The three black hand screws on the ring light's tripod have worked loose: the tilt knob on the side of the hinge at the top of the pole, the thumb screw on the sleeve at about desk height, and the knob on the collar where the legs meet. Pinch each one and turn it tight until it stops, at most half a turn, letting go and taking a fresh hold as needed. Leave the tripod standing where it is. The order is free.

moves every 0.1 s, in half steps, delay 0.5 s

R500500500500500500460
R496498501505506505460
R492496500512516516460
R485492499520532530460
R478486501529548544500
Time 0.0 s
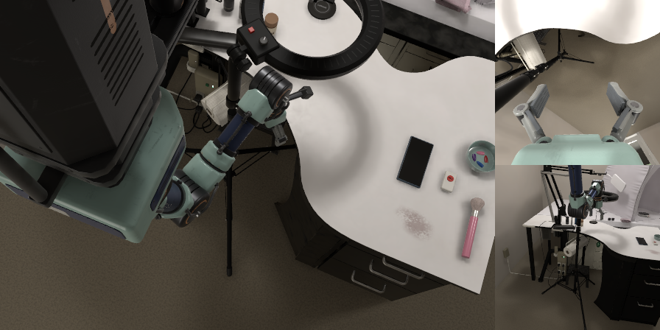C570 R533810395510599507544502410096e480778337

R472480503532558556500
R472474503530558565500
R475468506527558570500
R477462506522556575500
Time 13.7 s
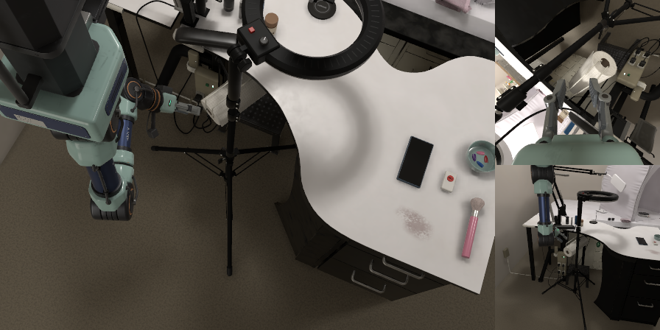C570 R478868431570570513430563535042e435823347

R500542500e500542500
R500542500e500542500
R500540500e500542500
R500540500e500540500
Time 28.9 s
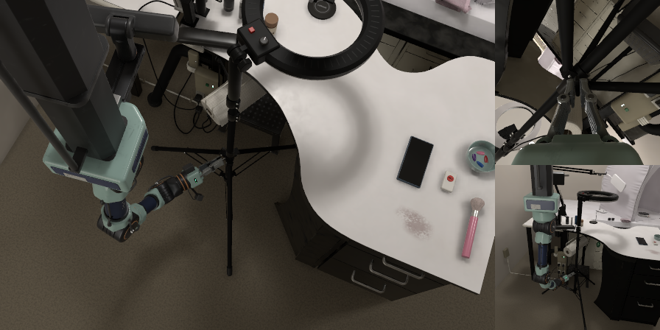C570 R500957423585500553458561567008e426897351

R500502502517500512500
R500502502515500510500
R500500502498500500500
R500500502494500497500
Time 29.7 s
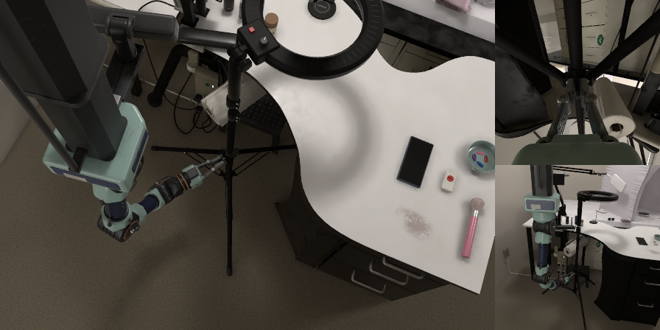C570 R500957423585499553447496585008e426897352

R500500502502500500540
R500500502500500500540
R500500500500500500540
R498500498500500500540
R500500500500500500540
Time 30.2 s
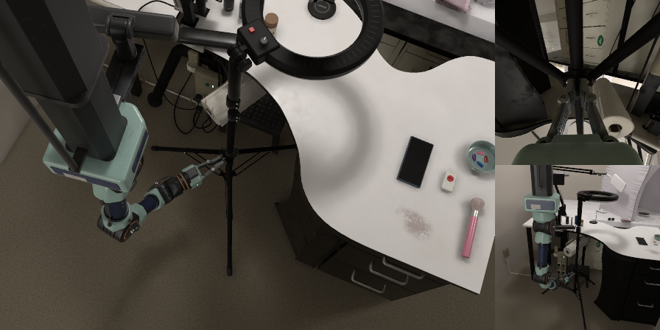C570 R500957423585500553447500585008e426897352

R500500500
hold
R498500498
R489500493
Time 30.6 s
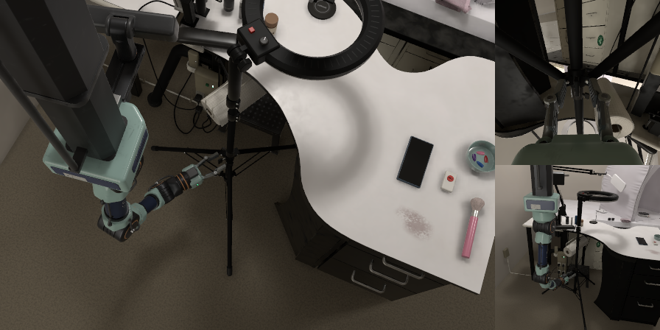C570 R500957423585500553447499585048e426897352

R478500484
R465504472498498502500
R454514463495498507500
R446532446488494519500
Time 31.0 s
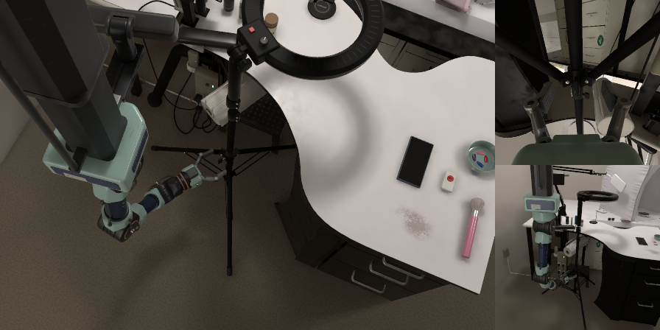C570 R500957423585500553447499585080e426897352

R446550434481492532500
R446558432480492536500
R451552443482492534500e511472436
R466538462487494528500e527478451
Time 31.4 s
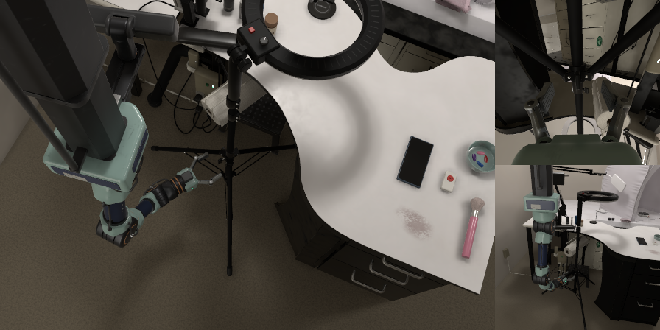C570 R494958418584502553447499584080e425896347

R477524476492496517500e531486468
R489512489495498509500e519494486
hold
hold
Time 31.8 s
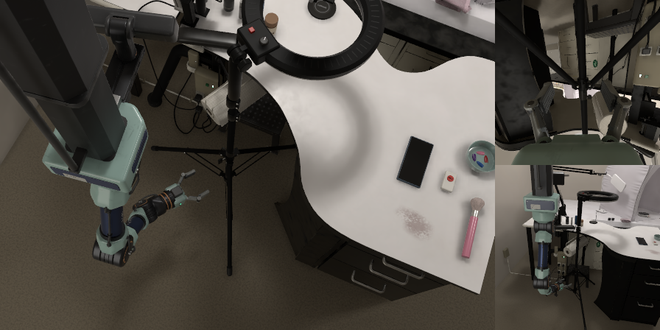C570 R482968404578528556442498582080e425891331

R500500500
hold
hold
hold
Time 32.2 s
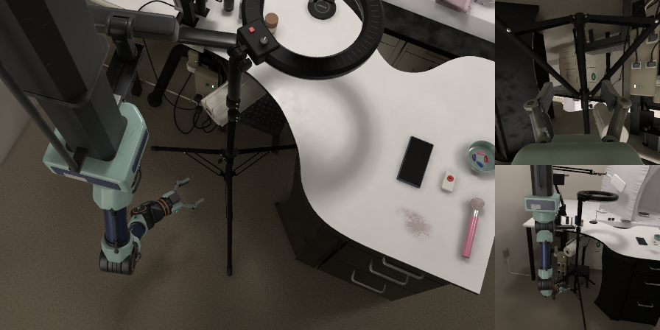C570 R478973400573539556441495581080e430887324

hold
hold
hold
hold
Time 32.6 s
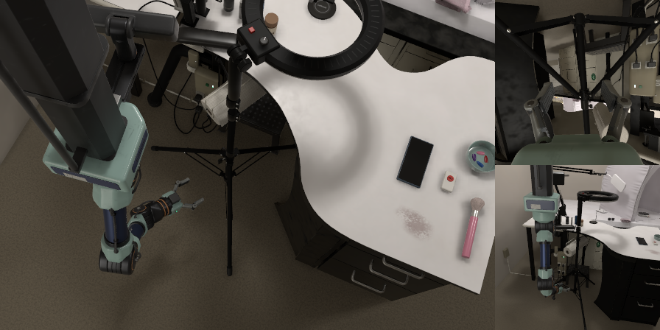C570 R478973400573539556441495581080e430887324

hold
hold
hold
hold
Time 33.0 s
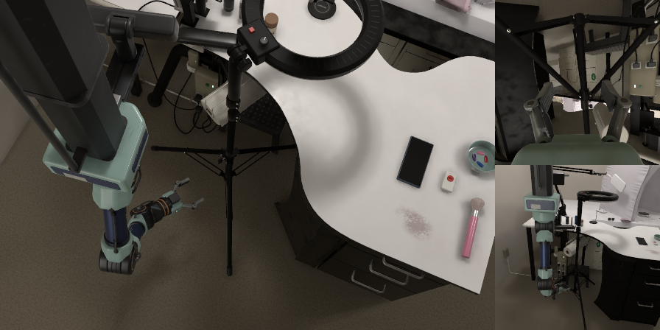C570 R478973400573539556441495581080e430887324

hold
hold
hold
hold
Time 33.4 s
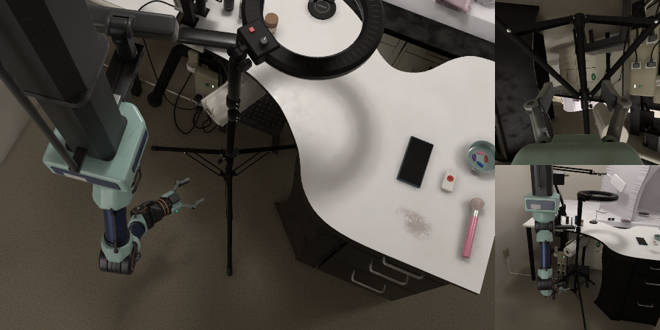C570 R478973400573539556441495581080e430887324

hold
hold
hold
hold
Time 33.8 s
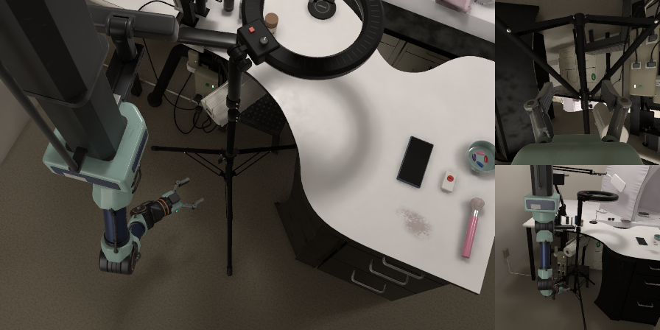C570 R478973400573539556441495581080e430887324

done
